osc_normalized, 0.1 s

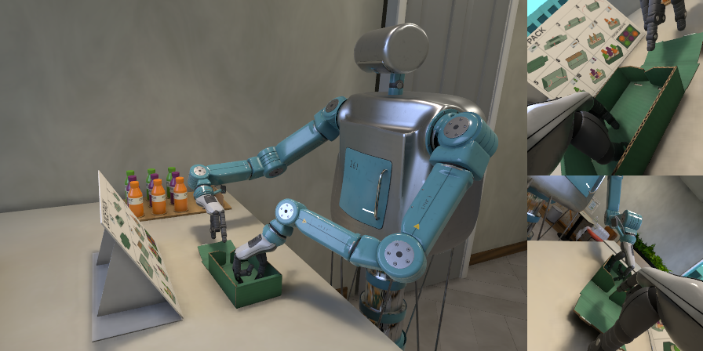R 480 -229 902, -1 31 -95, -4 95 31, 66, tips 15 -8 124, 15 103 124, 6 44 74. L 462 -14 867, 0 -2 -100, -96 27 -1, 15, tips 15 -26 124, 15 -69 125, 6 -43 74. Base. Camera 787 809 1408, -39 -88 -27, -92 40 2

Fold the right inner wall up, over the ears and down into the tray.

[0.000, 0.000, 0.000, 0.000, 0.000, 0.000, -0.45, -0.012, -0.009, -0.004, 0.002, 0.007, -0.005, 0.000, 0.000, 0.000, 0.000, 0.000, 0.000, 0.000, 0.000, 0.000, 0.37, 0.000, 0.000, 0.000, 0.000, 0.000, 0.000, 0.000, 0.000, 0.000, 0.000, 0.000, 0.000]
